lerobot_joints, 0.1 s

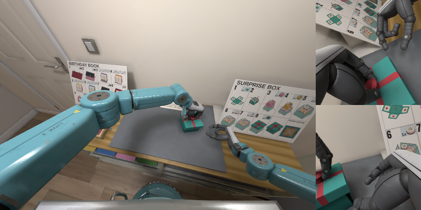R joints -8 69 -33 122 -42 -33 166, 424 -279 72, 48 66 -57, 81 -59 0, 19, tips 15 23 124, 15 70 125, 6 44 74. L joints 81 -9 -93 60 80 -42 -7, 488 -192 98, -2 -3 -100, -26 97 -2, 12, tips 15 -31 124, 21 -60 126, 4 -58 125. Torso joints 245. Base. Head 0 50. Camera 170 0 594, 64 0 -77, 0 -100 0
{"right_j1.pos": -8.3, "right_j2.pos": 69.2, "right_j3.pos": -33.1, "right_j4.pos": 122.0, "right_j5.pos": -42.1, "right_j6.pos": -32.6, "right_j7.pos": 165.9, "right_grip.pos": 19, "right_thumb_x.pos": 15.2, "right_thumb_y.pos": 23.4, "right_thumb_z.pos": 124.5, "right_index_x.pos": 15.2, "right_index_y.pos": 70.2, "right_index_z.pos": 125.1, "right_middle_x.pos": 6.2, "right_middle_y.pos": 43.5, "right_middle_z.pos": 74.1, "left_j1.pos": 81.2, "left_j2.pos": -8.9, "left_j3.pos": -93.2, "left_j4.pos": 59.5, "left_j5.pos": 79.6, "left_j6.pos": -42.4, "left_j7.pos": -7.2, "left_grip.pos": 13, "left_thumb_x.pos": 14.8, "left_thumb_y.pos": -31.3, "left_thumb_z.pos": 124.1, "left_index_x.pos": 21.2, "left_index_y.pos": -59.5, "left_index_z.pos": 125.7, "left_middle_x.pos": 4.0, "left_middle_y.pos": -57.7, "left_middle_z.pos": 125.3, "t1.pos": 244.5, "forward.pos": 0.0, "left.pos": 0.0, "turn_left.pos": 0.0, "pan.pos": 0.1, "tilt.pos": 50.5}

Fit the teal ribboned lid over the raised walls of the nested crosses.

{"right_j1.pos": -8.2, "right_j2.pos": 69.1, "right_j3.pos": -33.1, "right_j4.pos": 122.0, "right_j5.pos": -42.0, "right_j6.pos": -32.6, "right_j7.pos": 165.9, "right_grip.pos": 19, "right_thumb_x.pos": 15.4, "right_thumb_y.pos": 23.3, "right_thumb_z.pos": 124.4, "right_index_x.pos": 15.1, "right_index_y.pos": 70.4, "right_index_z.pos": 125.1, "right_middle_x.pos": 5.8, "right_middle_y.pos": 43.7, "right_middle_z.pos": 73.7, "left_j1.pos": 81.1, "left_j2.pos": -8.6, "left_j3.pos": -93.0, "left_j4.pos": 59.3, "left_j5.pos": 79.9, "left_j6.pos": -42.4, "left_j7.pos": -7.9, "left_grip.pos": 0, "left_thumb_x.pos": 15.9, "left_thumb_y.pos": -46.3, "left_thumb_z.pos": 119.9, "left_index_x.pos": 20.3, "left_index_y.pos": -47.0, "left_index_z.pos": 121.4, "left_middle_x.pos": 4.2, "left_middle_y.pos": -54.1, "left_middle_z.pos": 124.0, "t1.pos": 244.4, "forward.pos": 0.0, "left.pos": 0.0, "turn_left.pos": 0.0, "pan.pos": 0.1, "tilt.pos": 50.5}
